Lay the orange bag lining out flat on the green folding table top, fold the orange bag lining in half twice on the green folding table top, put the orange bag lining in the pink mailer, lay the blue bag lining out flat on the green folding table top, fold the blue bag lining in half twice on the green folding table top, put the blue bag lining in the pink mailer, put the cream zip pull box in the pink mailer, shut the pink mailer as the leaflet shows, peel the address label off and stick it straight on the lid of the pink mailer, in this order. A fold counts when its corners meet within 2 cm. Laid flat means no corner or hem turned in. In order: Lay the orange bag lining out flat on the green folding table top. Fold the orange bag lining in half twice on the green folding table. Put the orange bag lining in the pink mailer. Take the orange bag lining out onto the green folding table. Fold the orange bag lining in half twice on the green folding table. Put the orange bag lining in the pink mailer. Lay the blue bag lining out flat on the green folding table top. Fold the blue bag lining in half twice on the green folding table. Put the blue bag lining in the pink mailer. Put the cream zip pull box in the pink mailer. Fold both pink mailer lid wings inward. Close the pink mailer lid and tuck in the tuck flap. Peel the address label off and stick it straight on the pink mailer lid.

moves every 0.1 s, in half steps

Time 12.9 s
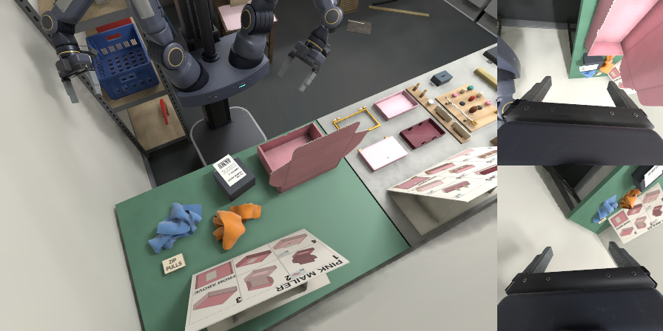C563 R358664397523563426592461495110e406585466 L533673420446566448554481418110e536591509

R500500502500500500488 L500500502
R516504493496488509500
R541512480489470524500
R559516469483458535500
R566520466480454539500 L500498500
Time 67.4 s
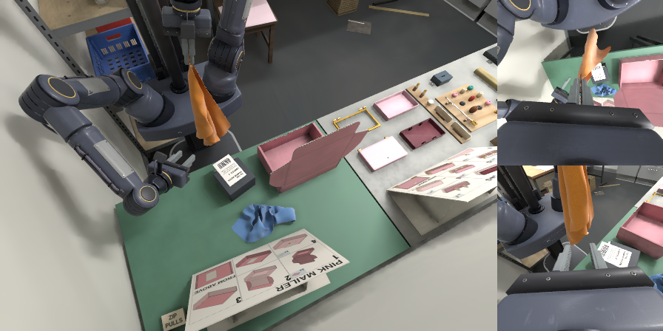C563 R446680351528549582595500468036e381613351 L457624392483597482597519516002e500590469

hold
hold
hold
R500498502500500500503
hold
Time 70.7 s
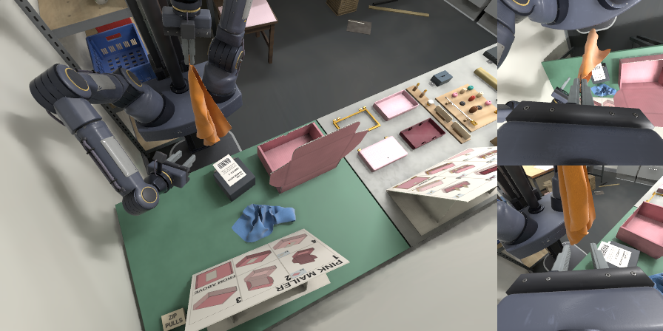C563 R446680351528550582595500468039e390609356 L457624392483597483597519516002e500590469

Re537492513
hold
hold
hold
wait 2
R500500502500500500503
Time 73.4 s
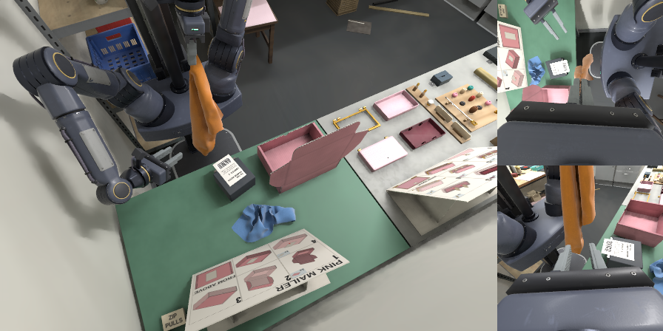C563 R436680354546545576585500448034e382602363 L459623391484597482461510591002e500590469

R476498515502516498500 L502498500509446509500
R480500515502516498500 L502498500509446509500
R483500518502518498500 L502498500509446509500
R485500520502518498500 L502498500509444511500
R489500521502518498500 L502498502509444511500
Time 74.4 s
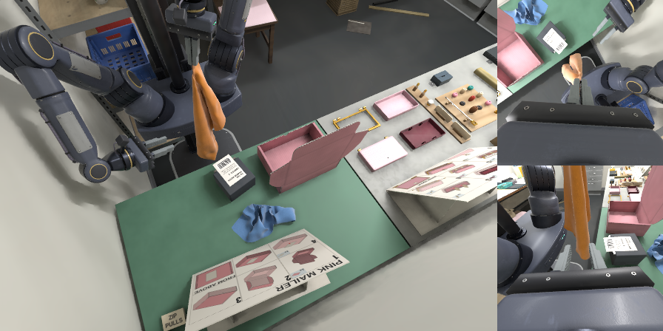C563 R429681363570540560565500424034e370596373 L460623390484597482402487516002e499590468

R498500528502516498500 L502498502509446509500
R498502526502516498500 L502498500509448509500
R497502522502514498500 L502498500507454509500
R498498514500508498500 L500498502503472505500
R499498506
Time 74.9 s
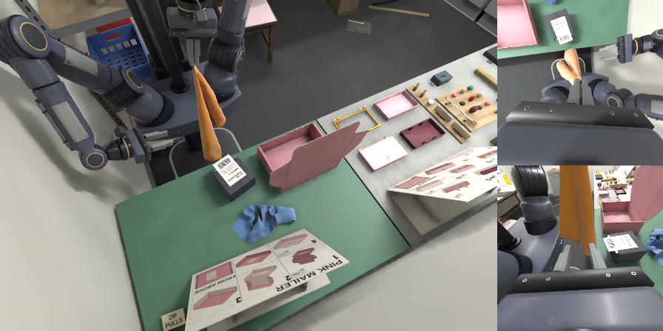C563 R429681369577537551555500416034e367594378 L460623389484597482405480475002e499590468

R500498502500500500500 L500500502500498500500
hold
hold
hold
L499498504
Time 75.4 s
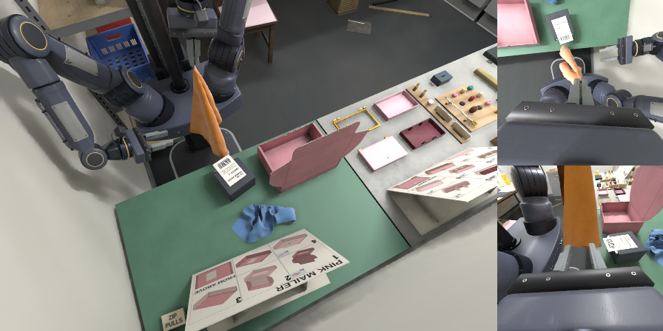C563 R429681369577537551555501416034e366594379 L460623389484597482405480475002e499590468

hold
hold
hold
hold
hold
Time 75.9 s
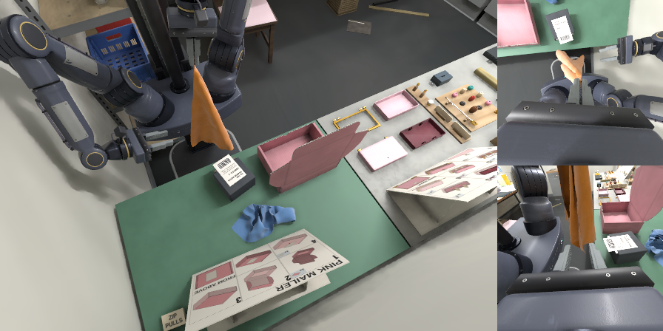C563 R429681369577537551555501416034e366594379 L460623389484597482405480475002e499590468

hold
hold
hold
hold
hold
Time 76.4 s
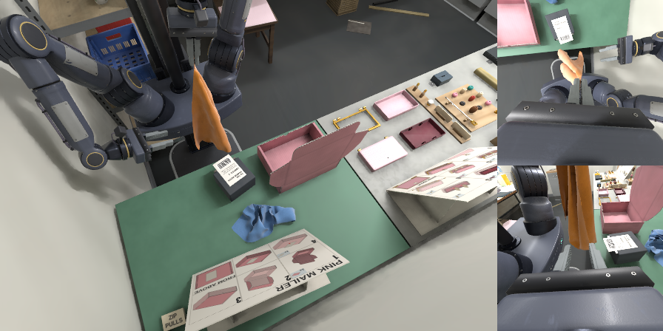C563 R429681369577537551555501416034e366594379 L460623389484597482405480475002e499590468

hold
hold
hold
hold
hold
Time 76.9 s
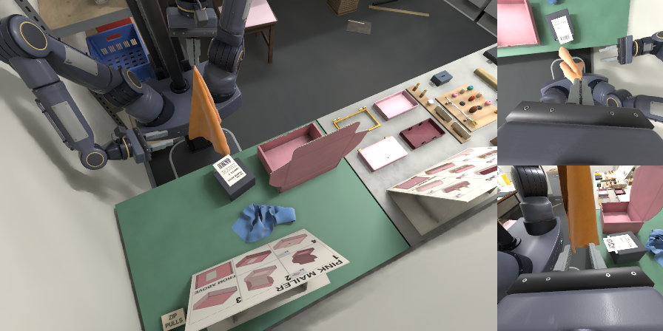C563 R429681369577537551555501416034e366594379 L460623389484597482405480475002e499590468

hold
hold
hold
hold
hold
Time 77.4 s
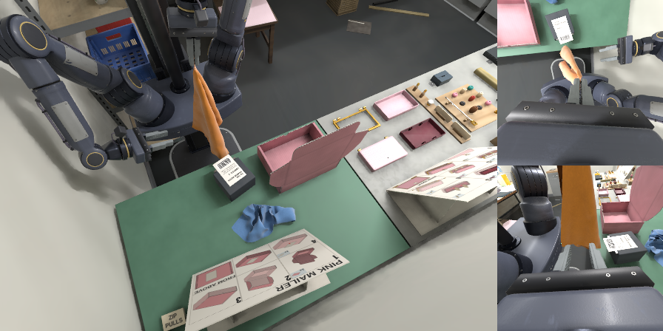C563 R429681369577537551555501416034e366594379 L460623389484597482405480475002e499590468

hold
hold
hold
hold
hold
hold
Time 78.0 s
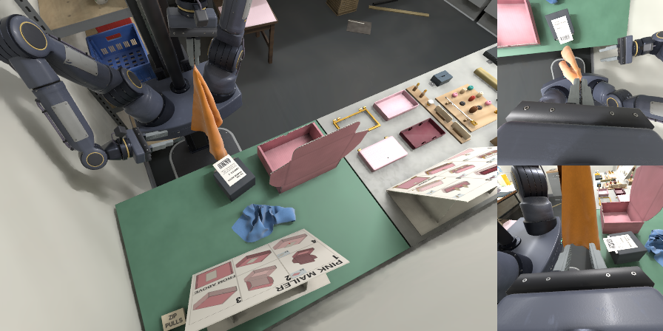C563 R429681369577537551555501416034e366594379 L460623389484597482405480475002e499590468

hold
hold
hold
hold
hold
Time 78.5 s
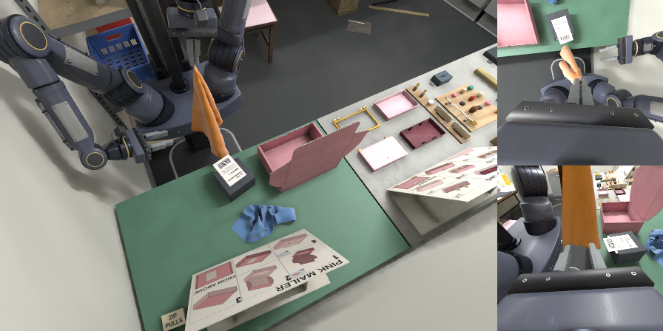C563 R429681369577537551555501416034e366594379 L460623389484597482405480475002e499590468

hold
hold
hold
hold
hold
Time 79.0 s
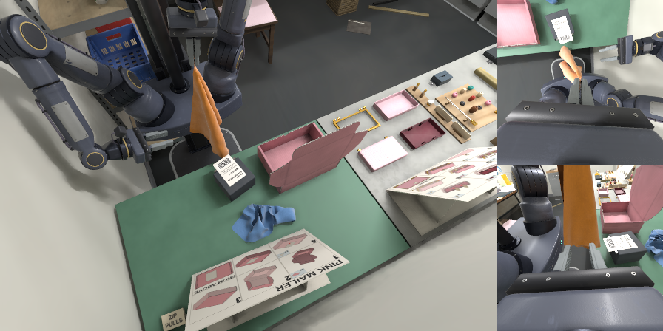C563 R429681369577537551555501416034e366594379 L460623389484597482405480475002e499590468

hold
hold
hold
hold
hold
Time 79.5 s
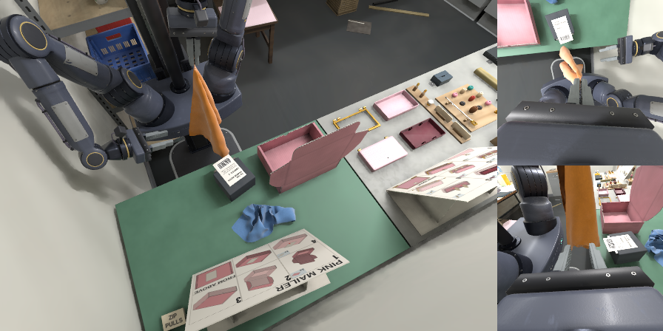C563 R429681369577537551555501416034e366594379 L460623389484597482405480475002e499590468

hold
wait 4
R503494525498502502503
R505490549497504506500
R508486572495506507500
R509484578495508509500
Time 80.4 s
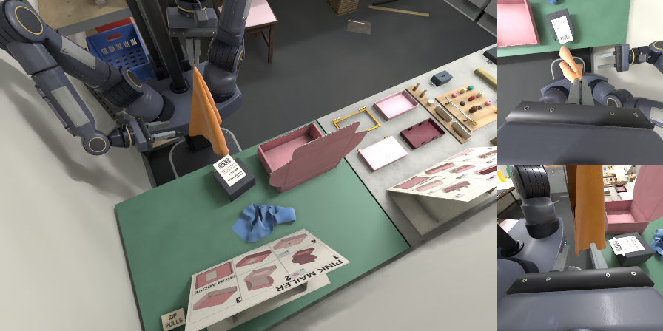C563 R430679379578541548552501415037e363591387 L460623389484597482405480475002e499590468

R511484578495508509497
R516486573495506507500
R527492556495504505500
R535498539497504506500
R541502528
